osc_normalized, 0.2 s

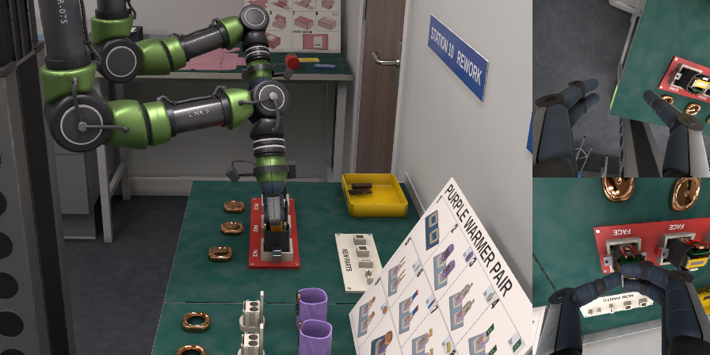R 428 -120 85, 8 16 -98, -4 99 16, 0, tips 0 -7 128, 12 7 130, -12 7 130. L 394 297 152, 4 -2 -100, 21 -98 3, 62, tips 0 40 146, 12 -39 147, -12 -38 147. Base. Camera 410 -1377 706, 0 92 -39, 100 1 1

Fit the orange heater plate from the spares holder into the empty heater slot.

[0.012, -0.004, -0.009, 0.002, 0.054, -0.001, 1.00, 0.000, 0.000, 0.000, 0.000, 0.000, 0.000, 0.000, 0.000, 0.000, 0.002, 0.000, -0.001, 0.000, 0.000, 0.000, 0.02, 0.000, 0.000, 0.000, 0.000, 0.000, 0.000, 0.000, 0.000, 0.000, 0.000, 0.000, 0.000]
